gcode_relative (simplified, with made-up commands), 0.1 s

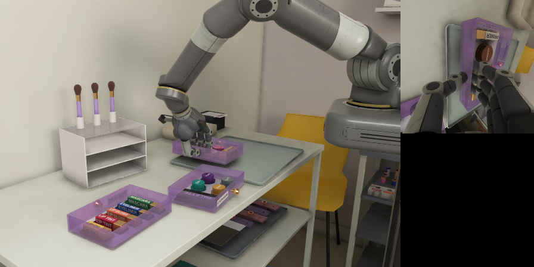R 582 -28 72, -6 -58 -81, -9 -81 58, 0, tips 0 -11 175, 30 12 178, 0 11 178, -30 11 178. Base. Camera 91 1086 460, 38 -88 -26, -92 -40 1

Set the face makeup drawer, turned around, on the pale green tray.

G91 G1 X-0.7 Y-2.9 Z0.1 A0.0 B0.3 C-4.9 S0.0
